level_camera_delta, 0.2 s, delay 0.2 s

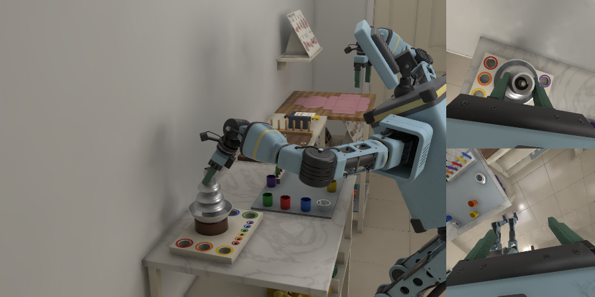R 591 480 2138, 0 100 -1, 58 1 81, 110. L -76 661 1555, -50 86 14, 26 0 97, 45. Base. Camera 1676, -1 34 94, 100 4 0

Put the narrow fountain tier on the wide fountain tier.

L500508500500500500493 B500500500
